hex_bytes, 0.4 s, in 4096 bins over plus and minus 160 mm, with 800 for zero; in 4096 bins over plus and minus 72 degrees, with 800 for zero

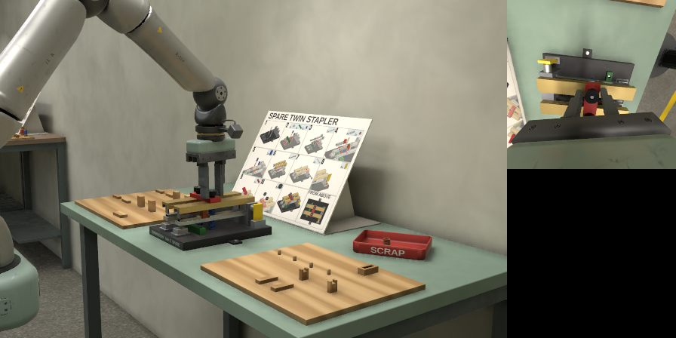R -95 265 1338, 1 100 0, -69 0 -72, 34. Base. Camera 373, 0 16 99, 100 0 0

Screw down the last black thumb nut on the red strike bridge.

7FD7FB7FA8077FF254B20800800800
